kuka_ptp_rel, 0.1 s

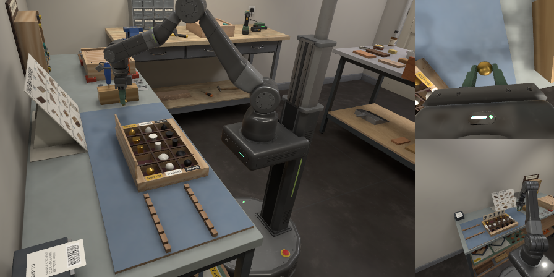R joints 32 52 63 0 65 -15, 548 -379 82, 0 0 -100, -29 -96 0, 35. Torso joints 476. Base. Camera 781 896 660, -40 -75 -52, -90 44 6

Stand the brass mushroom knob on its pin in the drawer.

PTP_REL {A1 -2.01, A2 -1.48, A3 2.46, A4 -0.11, A5 -0.92, A6 3.56}
GRIP(24.8)
